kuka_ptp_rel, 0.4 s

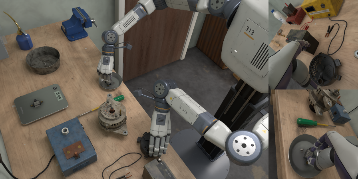R joints 25 71 -50 81 113 -44 -67, 480 -440 28, 0 0 -100, 64 77 0, 5, tips 15 32 123, 16 62 124, 7 42 68, -10 42 59, -22 41 55. L joints 62 2 -90 86 35 -113 131, 495 -24 87, 0 0 -100, -62 -79 0, 96, tips 15 28 114, 21 -122 115, 4 -122 115, -13 -122 112, -28 -117 92. Torso joints 845. Base. Camera 833 280 914, -38 -52 -77, -85 53 6

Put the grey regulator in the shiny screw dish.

R: PTP_REL {A1 0.24, A2 0.39, A3 0.14, A4 0.38, A5 -0.03, A6 -0.32, A7 0.40}
R: GRIP(21.0)
R: SET_thumb({thumb_x 0.0, thumb_y -5.4, thumb_z 0.2})
R: SET_index({index_x -0.6, index_y 1.6, index_z 0.8})
R: SET_middle({middle_x 0.2, middle_y -0.3, middle_z 1.9})
R: SET_ring({ring_x 0.1, ring_y -1.2, ring_z 4.2})
R: SET_little({little_x -0.4, little_y -0.9, little_z 0.9})
L: PTP_REL {A1 0.00, A2 -0.06, A3 -0.01, A4 -0.03, A5 -0.01, A6 -0.03, A7 0.02}
